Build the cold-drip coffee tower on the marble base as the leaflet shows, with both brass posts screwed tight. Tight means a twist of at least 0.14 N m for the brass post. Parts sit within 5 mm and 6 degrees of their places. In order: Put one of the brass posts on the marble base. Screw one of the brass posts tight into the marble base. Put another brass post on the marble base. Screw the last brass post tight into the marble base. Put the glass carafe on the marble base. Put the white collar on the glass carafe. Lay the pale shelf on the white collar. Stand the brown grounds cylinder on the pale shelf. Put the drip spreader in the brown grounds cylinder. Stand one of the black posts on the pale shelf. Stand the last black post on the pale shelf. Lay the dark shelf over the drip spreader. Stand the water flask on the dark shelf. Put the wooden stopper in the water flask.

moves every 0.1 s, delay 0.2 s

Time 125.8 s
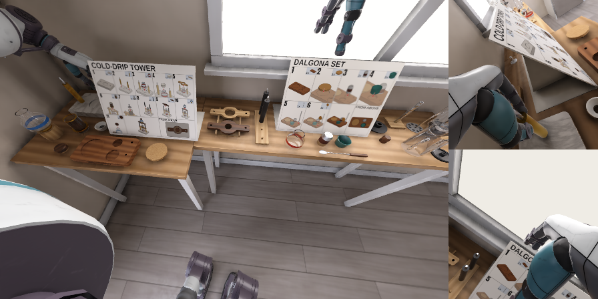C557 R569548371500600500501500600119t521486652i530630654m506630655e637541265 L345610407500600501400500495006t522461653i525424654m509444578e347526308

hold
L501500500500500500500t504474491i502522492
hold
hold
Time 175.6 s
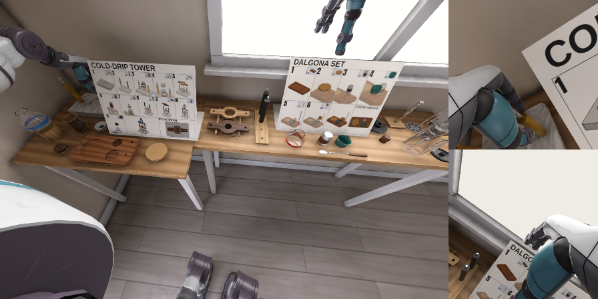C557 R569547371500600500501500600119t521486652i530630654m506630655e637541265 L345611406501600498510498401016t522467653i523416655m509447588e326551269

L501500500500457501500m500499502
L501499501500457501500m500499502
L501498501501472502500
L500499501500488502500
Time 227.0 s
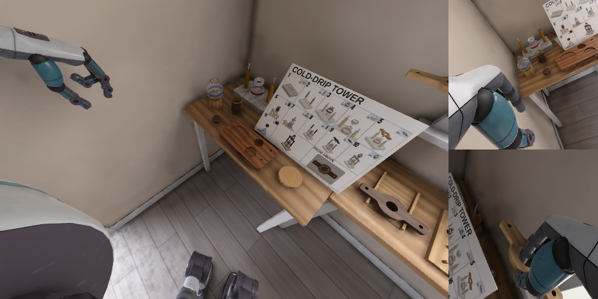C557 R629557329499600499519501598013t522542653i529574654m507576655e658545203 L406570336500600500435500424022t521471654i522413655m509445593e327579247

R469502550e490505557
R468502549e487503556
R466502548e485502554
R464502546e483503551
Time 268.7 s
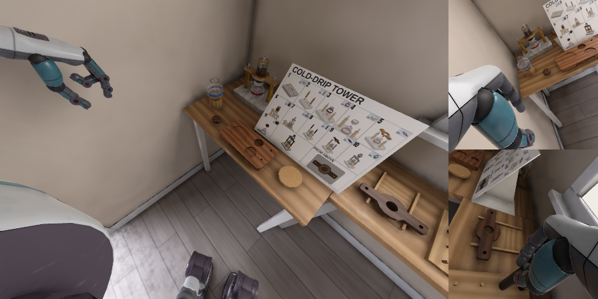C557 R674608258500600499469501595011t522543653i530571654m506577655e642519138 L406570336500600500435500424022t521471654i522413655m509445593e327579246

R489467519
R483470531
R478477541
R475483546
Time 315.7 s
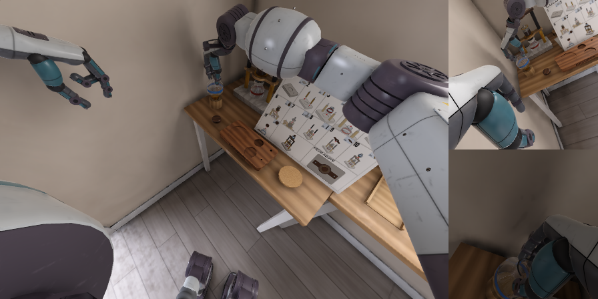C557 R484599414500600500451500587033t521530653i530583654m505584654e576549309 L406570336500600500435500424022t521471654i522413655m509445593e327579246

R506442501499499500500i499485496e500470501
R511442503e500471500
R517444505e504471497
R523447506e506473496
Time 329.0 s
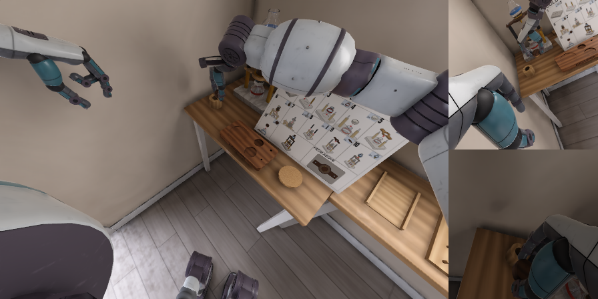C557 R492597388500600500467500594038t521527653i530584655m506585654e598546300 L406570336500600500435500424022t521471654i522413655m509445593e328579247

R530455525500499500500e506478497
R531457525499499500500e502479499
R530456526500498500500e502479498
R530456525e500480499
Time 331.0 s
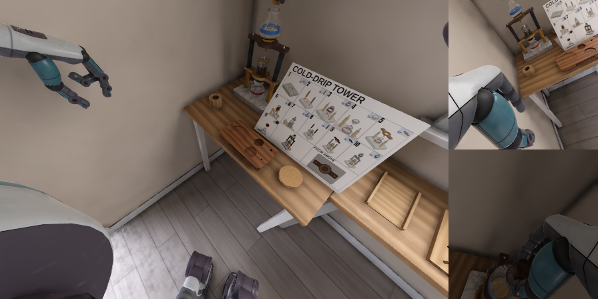C557 R541537428500600500459500591038t521527653i530584655m505585655e587518304 L406569336500600500435500424022t521471654i522413655m509445593e327578247

hold
R500501500
R499503500
R499505500
R499506500
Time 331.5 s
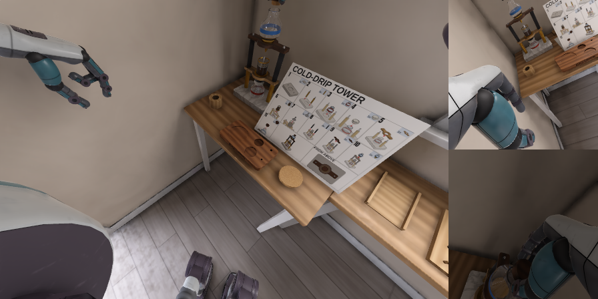C557 R541537428500600500459500591038t521527653i530584655m505585655e587518304 L406569336500600500435500424022t521471654i522413655m509445593e327578247

R499505500
R499505500501500500500
R500505499
R500505499
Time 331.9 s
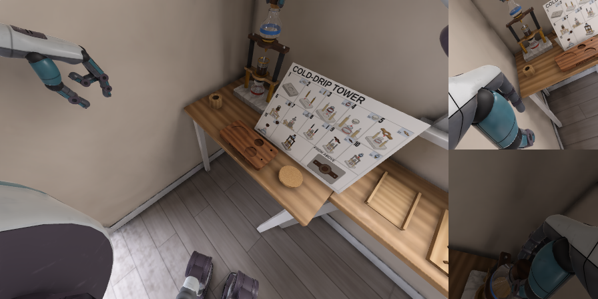C557 R540539428500600500459500591038t521527653i530584655m505585655e588520304 L406569336500600500435500424022t521471654i522413655m509445593e327578247

R500505500
R500506500
R500506500
R500505500
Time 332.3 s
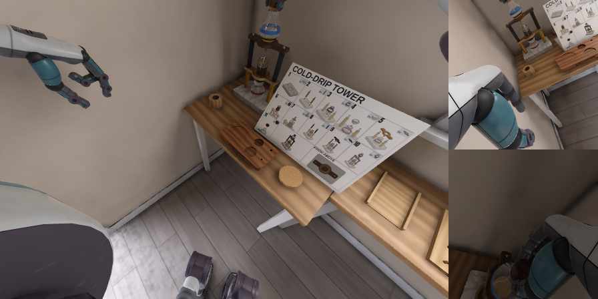C557 R540542428500600501459499591038t521527653i530584655m505585655e589521303 L406569336500600500435500424022t521471654i522413655m509445593e327578247

R499505500
R500506500
R500505500
R500500500
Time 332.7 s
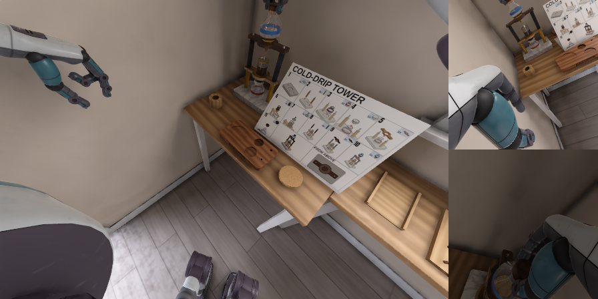C557 R540544428500600501459499591038t521527653i530584655m505585655e590522303 L406569336500600500435500424022t521471654i522413655m509445593e327578247

hold
hold
hold
hold
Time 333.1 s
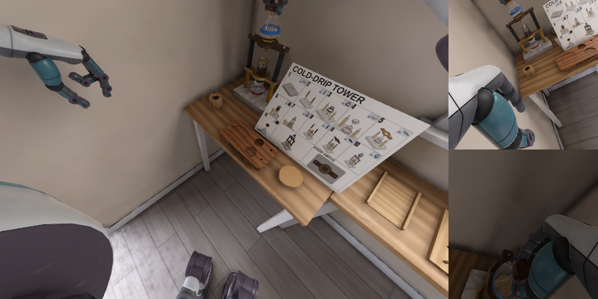C557 R540544428500600501459499591038t521527653i530585655m505586655e590522303 L406569336500600500435500424022t521471654i522413655m509445593e327578247

hold
Rt502511498i499492498m500496498
Rt501504500i500497500m500499500
Rt500499500i500501500m500501500
hold
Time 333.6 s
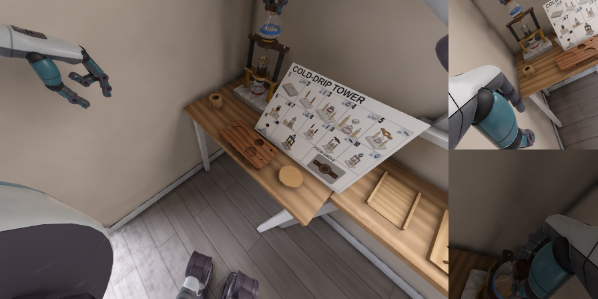C557 R540544428500600501459499591039t522526653i530585655m505586655e590522303 L406569336500600500435500424022t521471654i522413655m509445593e327578247

Rt500499500i500501500m500501500
Ri500501500m500501500
Rt500497500i500503500m500503500
Rt500494500i500509500m500508500
Rt500491500i500511500m500510500
Rt500492500i500510500m500510500
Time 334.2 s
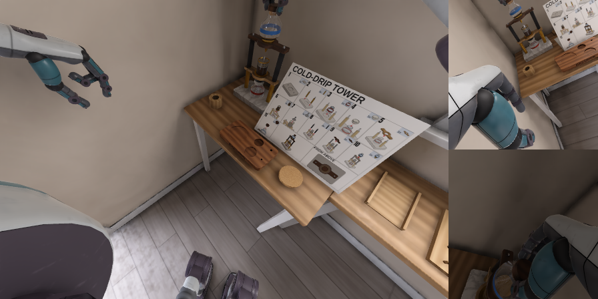C557 R540544428500600501459499591051t521521653i530592655m505592655e590522303 L406569336500600500435500424022t521471654i522413655m509445593e327578247

Rt500496500
hold
hold
hold
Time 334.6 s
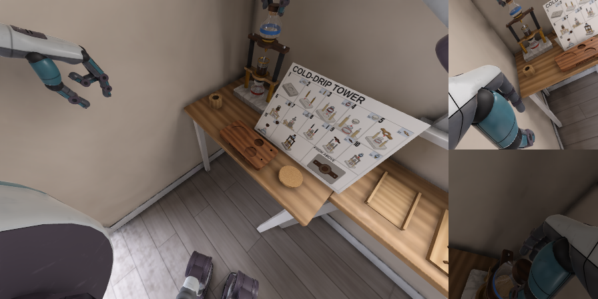C557 R540544428500600501459499591064t521516653i530599655m505600655e590522303 L406569336500600500435500424022t521471654i522413655m509445593e327578247

R500499500
R500492500
R500484499
R498476492
R495475482
R492479466
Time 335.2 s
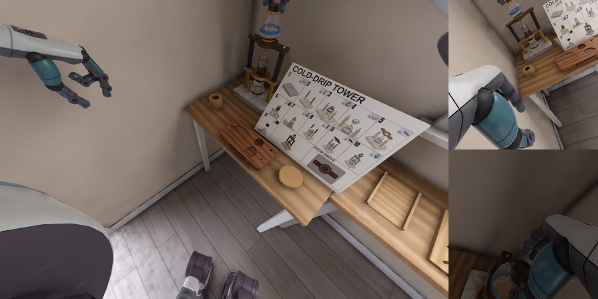C557 R540539427500600500459499591064t521516653i530599655m505600655e589520303 L406569336500600500435500424022t521471654i522413655m509445593e327578246

R490487454e536497480
R490493447e540499476
R489496446e536500477
R488499448e530502480
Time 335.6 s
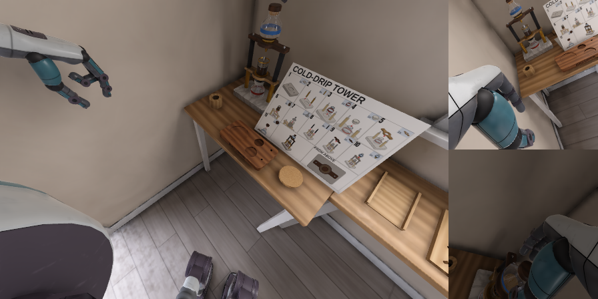C557 R536532413500600501460499591064t521516653i530600655m505600655e602518296 L406569336501600500435500424022t521471654i522413655m509445593e327578247

R488498452e524500483
R490500459498500500500e519501485
R492499465e514497488
R494500473
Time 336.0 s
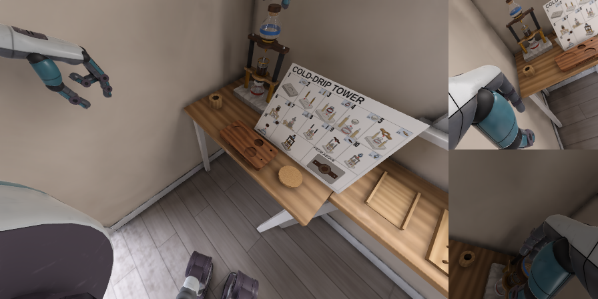C557 R532532393500600502460499591064t521516653i530600655m505600655e614519288 L406570336501600500435500424022t521471654i522413655m509445593e328579246

R495498481
R497499490
hold
hold
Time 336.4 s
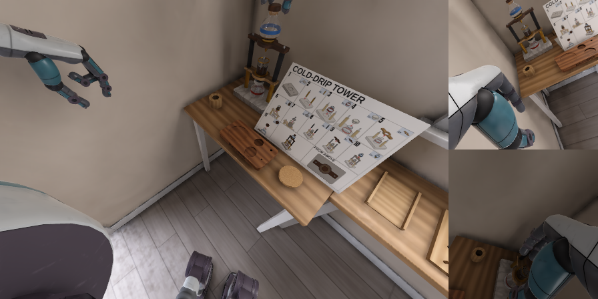C557 R529531382500600501460499591064t521516653i530600655m505600655e617518285 L406569336501600500435500424022t521471654i522413655m509445593e327578247

hold
hold
hold
hold
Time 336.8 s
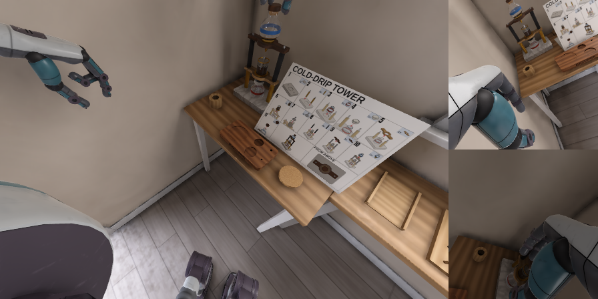C557 R529531382500600500460500591064t521516653i530600655m505600655e617518285 L406569336500600500435500424022t521471654i522413655m509445593e327578247

hold
hold
hold
hold
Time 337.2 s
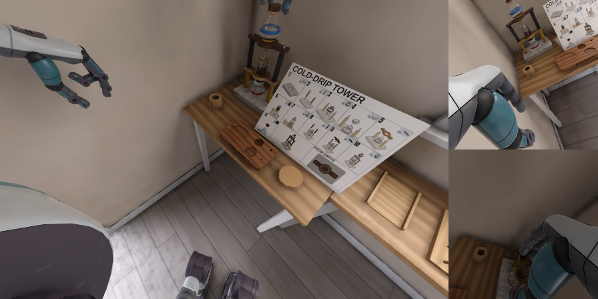C557 R529531382500600500459500591064t521516653i530600655m505600655e617518285 L406569336500600500435500424022t521471654i522413655m509445593e327578247

hold
hold
hold
hold
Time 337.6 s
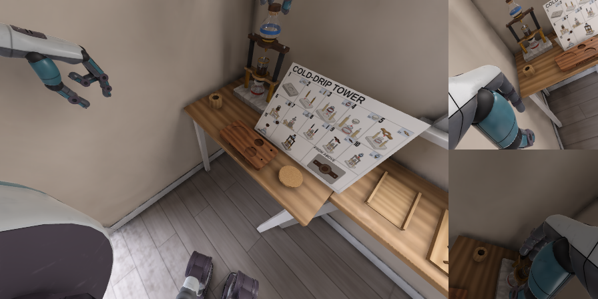C557 R529531382500600500459500591064t521516653i530600655m505600655e617518285 L406569336500600500435500424022t521471654i522413655m509445593e327578247

done
